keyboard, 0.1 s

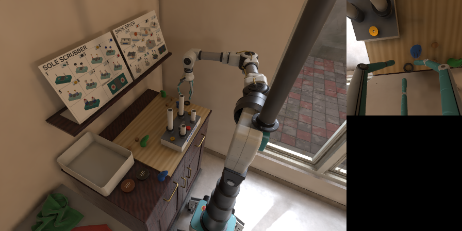R 102 886 1132, 1 100 -1, -42 2 91, 64, tips 0 -38 199, 33 19 199, -33 19 200. Base. Camera 1019, 0 69 72, 100 0 0

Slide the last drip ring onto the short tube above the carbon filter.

> d2 f15 w10
